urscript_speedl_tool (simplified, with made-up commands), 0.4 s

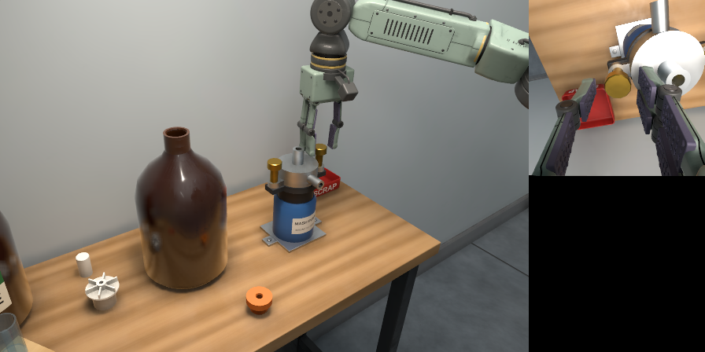R 120 387 798, 0 100 0, -92 0 -40, 44. Base. Camera 584, 1 51 86, 100 -3 0

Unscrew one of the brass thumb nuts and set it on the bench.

speedl(in_tool([0.002, 0.001, 0.011, 0.00, 0.01, 0.01]), a=5)
rq_move(162)
set_base([0.000, 0.000, 0.000])
